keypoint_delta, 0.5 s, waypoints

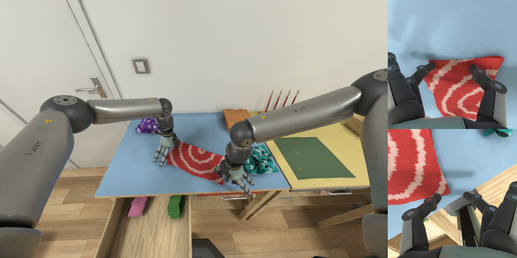R 153 575 275, 4 100 8, 88 0 -48, 44, tips 0 -32 144, 23 103 129, 0 30 146, -23 102 129. L -131 610 455, 0 100 0, 57 0 82, 67, tips 0 43 145, 23 -102 129, 0 -42 147, -23 -101 130. Base. Camera 1408, 0 69 73, 100 0 0

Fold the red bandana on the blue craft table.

R500500500504500498496500503t500500500i500500500m500500500r500500501 L502502507518500541480500459t500523499i500499500m500478499r500499499 B500500500
